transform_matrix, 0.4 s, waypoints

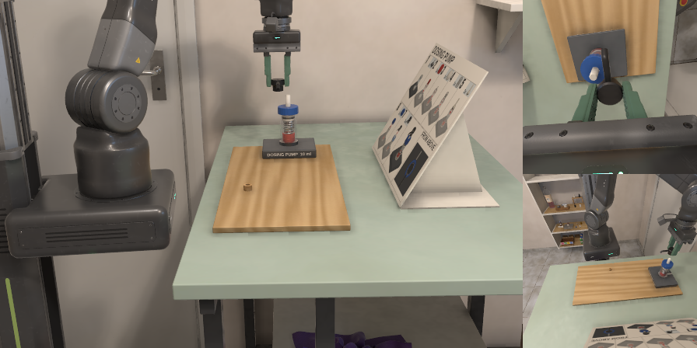R 422 306 189, -1 0 -100, -99 13 1, 32. Camera 279 -1280 475, 6 95 -31, 100 -7 -3
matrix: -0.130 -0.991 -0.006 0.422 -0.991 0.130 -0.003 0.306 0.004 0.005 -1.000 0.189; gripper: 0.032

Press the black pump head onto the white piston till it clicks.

matrix: -0.130 -0.991 -0.006 0.430 -0.991 0.130 -0.003 0.300 0.004 0.005 -1.000 0.188; gripper: 0.000
